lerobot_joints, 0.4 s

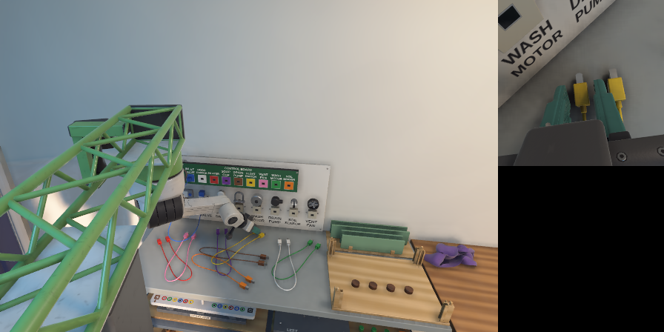R joints -29 57 101 85 -41 -36 -24, 842 -289 25, 47 -52 -71, -74 -67 0, 30. Torso joints 536. Base. Camera -387 -212 930, 91 -4 -42, -4 -100 0
{"j1.pos": -29.3, "j2.pos": 57.4, "j3.pos": 100.9, "j4.pos": 84.9, "j5.pos": -40.6, "j6.pos": -35.6, "j7.pos": -24.5, "grip.pos": 32, "t1.pos": 536.4, "forward.pos": 0.0, "left.pos": 0.0, "turn_left.pos": 0.0}

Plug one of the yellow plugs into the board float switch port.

{"j1.pos": -29.3, "j2.pos": 56.9, "j3.pos": 101.0, "j4.pos": 84.3, "j5.pos": -40.1, "j6.pos": -34.8, "j7.pos": -24.3, "grip.pos": 32, "t1.pos": 536.5, "forward.pos": 0.2, "left.pos": 0.0, "turn_left.pos": 0.0}
